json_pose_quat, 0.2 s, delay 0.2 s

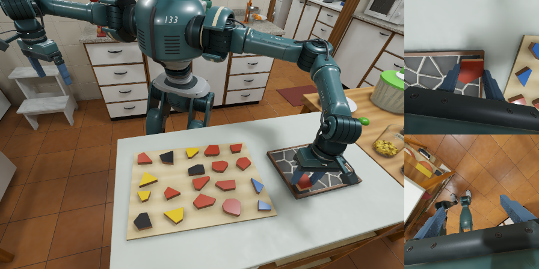R 385 -263 1082, 0 0 -100, 0 -100 0, 110. L 352 614 935, 0 -1 -100, 39 -92 1, 46. Base. Camera 792 432 1441, -68 -24 -69, -37 93 5
{"right": {"position": [0.385, -0.263, 1.082], "rotation": [0.000, 1.000, 0.000, 0.000], "gripper": 0.110}, "left": {"position": [0.352, 0.614, 0.935], "rotation": [0.006, 0.980, 0.197, 0.000], "gripper": 0.046}, "base": [0.000, 0.000, 0.000]}

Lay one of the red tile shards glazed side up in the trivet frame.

{"left": {"position": [0.349, 0.617, 0.922], "rotation": [-0.004, 0.980, 0.198, 0.001], "gripper": 0.043}}
